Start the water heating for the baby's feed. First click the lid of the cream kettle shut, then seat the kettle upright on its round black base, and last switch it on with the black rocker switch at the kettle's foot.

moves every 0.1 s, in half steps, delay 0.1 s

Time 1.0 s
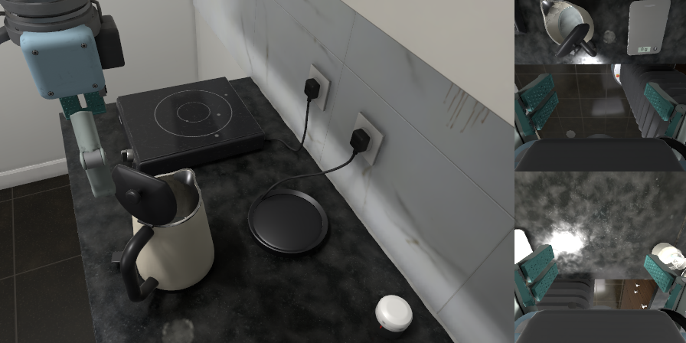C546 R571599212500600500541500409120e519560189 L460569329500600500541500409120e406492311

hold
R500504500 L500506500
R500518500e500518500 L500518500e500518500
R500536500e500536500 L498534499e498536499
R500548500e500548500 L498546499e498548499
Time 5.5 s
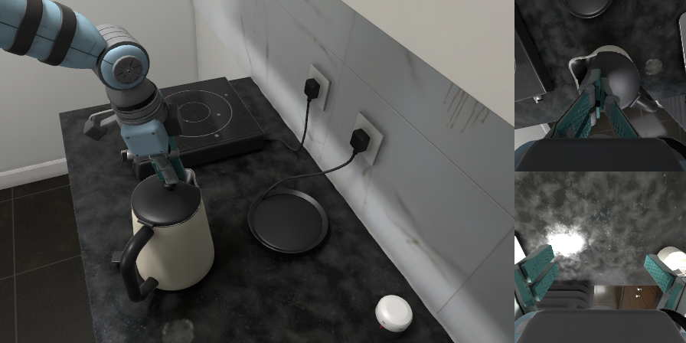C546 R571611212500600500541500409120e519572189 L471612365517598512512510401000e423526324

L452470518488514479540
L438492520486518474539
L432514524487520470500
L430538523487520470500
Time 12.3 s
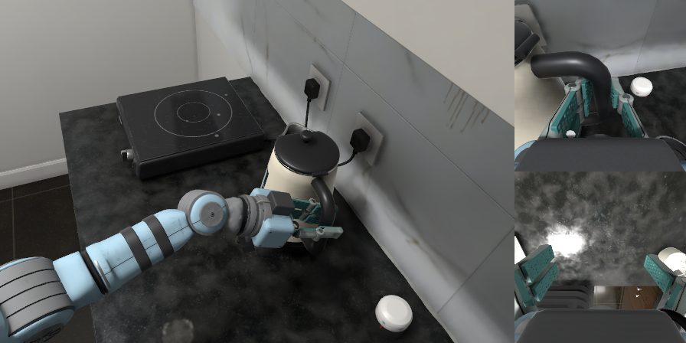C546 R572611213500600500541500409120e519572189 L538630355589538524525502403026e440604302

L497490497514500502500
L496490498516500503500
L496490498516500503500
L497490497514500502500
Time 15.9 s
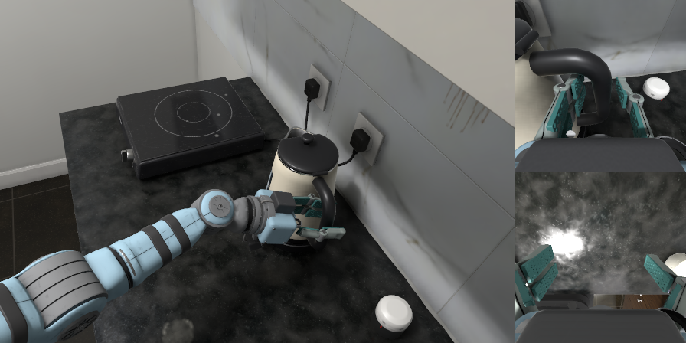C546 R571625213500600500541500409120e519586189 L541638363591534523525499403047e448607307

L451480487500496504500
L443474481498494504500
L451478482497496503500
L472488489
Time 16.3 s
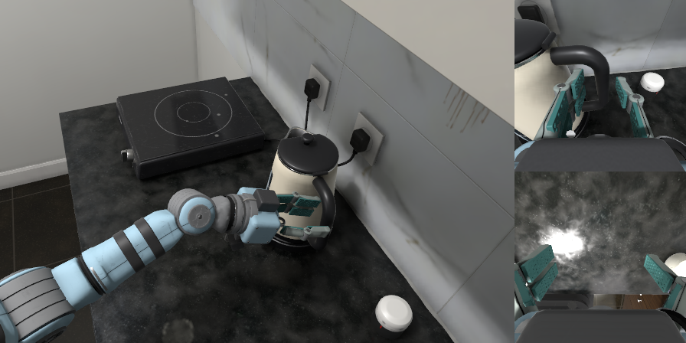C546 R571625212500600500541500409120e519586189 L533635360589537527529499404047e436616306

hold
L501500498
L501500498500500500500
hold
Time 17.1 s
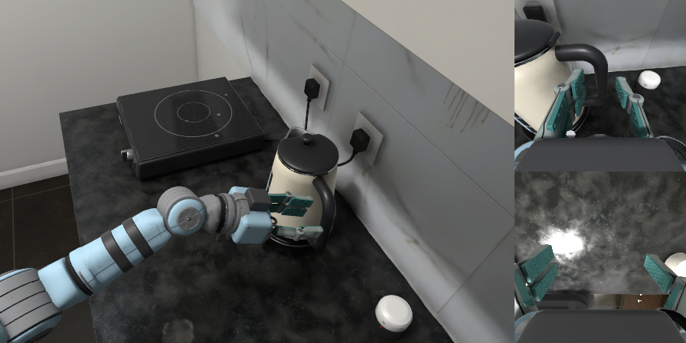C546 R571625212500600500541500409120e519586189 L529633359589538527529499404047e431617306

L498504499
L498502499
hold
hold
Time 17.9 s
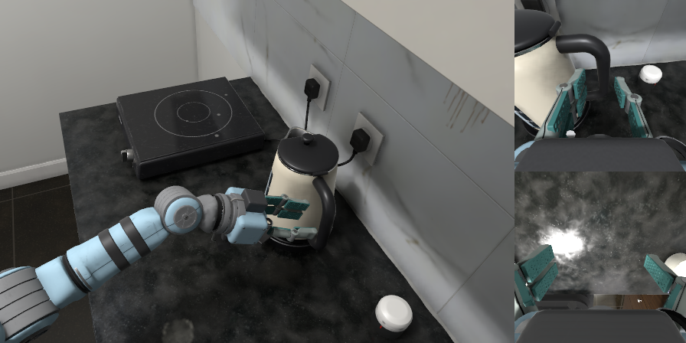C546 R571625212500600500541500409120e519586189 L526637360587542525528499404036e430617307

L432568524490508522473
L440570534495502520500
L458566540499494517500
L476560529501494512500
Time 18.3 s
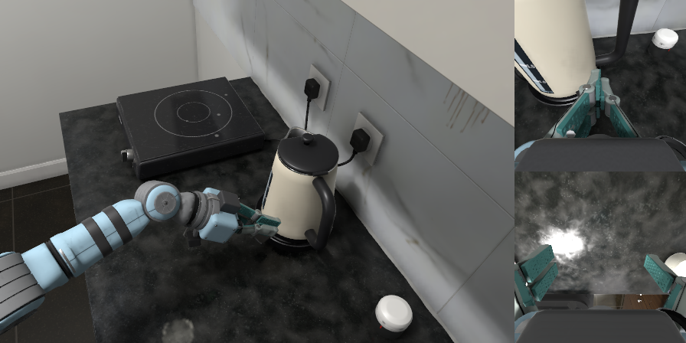C546 R571625213500600500541500409120e519586189 L513651366581555519525498403000e425615311

L493548510
L500538500
L500532500
L500520500
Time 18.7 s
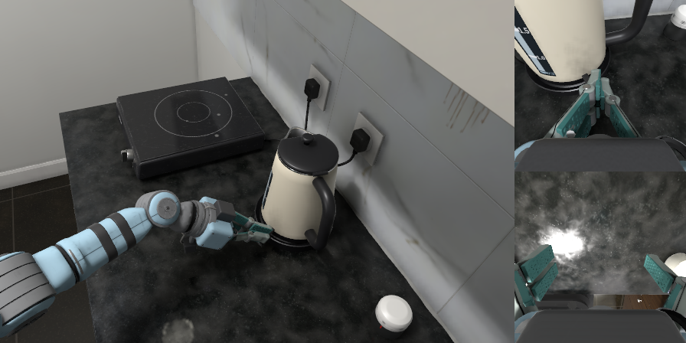C546 R571625212500600500541500409120e519586189 L511660368579557521526499404000e429614310

hold
hold
L500488500
L495470496499500502540
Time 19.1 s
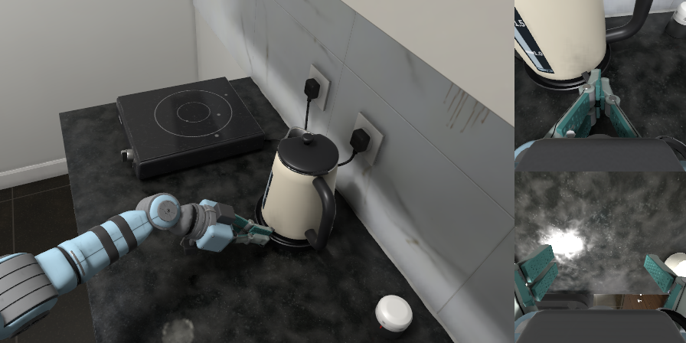C546 R571625212500600500541500409120e519586189 L511661368579557521527499404000e430614310

L485458484500500500540
L471462471500500500540
L469472466498500499540
L474482470499502497540
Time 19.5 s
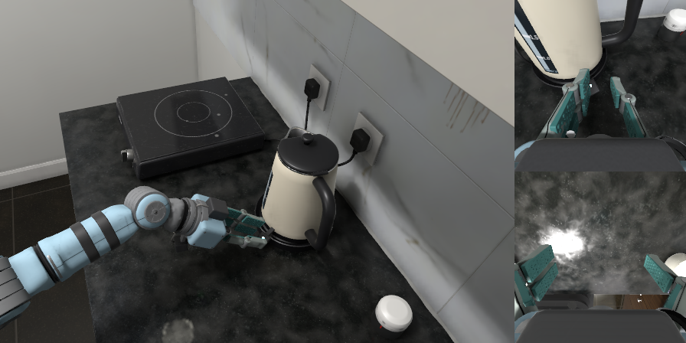C546 R571625213500600500541500409120e519586189 L507654364578558522528500404041e420617310

L486492483501502498540
L498498495500502500540
L503500499498502499535
hold
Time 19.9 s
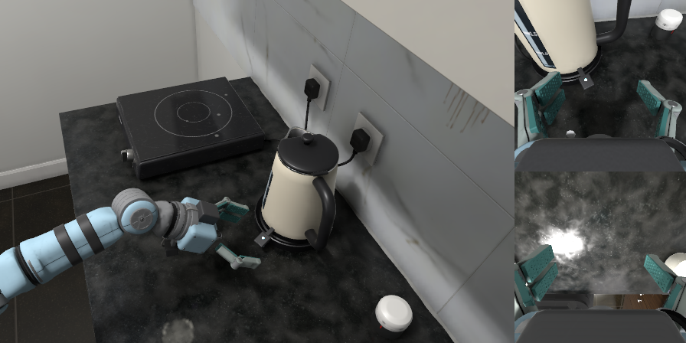C546 R571625212500600500541500409120e519586189 L504653362579558522527499404111e413618310

hold
hold
hold
hold
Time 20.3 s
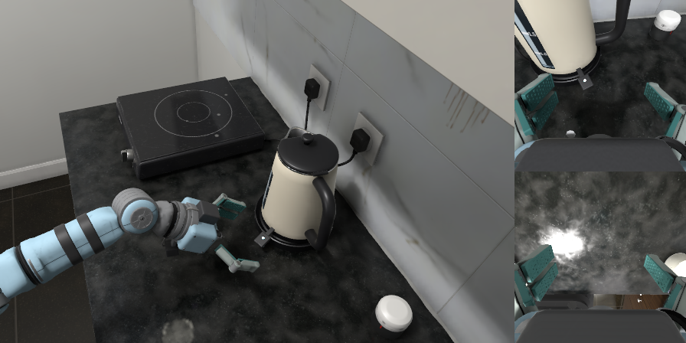C546 R571625212500600500541500409120e519586189 L504653361579557521527499404120e413618310

hold
hold
hold
hold
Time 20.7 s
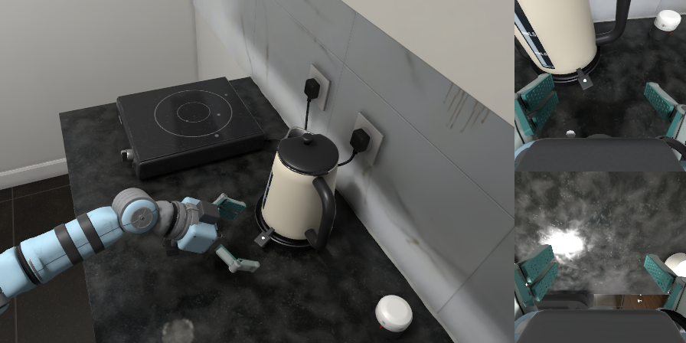C546 R571625212500600500541500409120e519586189 L504653361579557521527499404120e413618310

hold
hold
hold
hold
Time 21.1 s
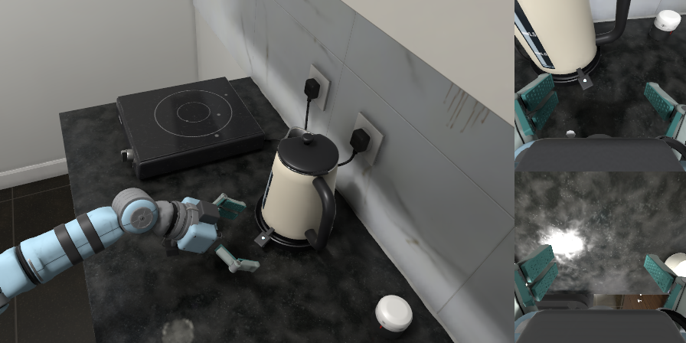C546 R571625212500600500541500409120e519586189 L504653361579557521527499404120e413618310

done
